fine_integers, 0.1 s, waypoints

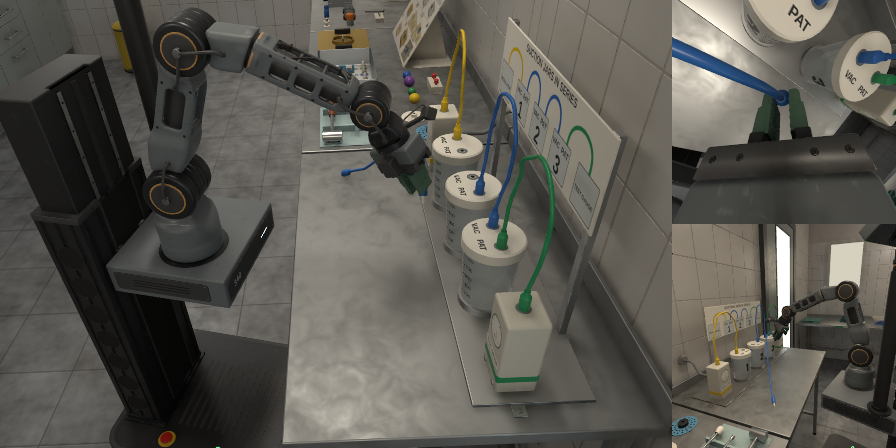R 558 52 211, 48 7 -88, 80 -46 40, 15. Base. Camera 641 -838 795, -22 76 -61, 97 24 -5
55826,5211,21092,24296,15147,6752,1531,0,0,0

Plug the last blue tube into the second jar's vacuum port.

58054,9062,23313,26273,13252,8538,31,1,0,-5
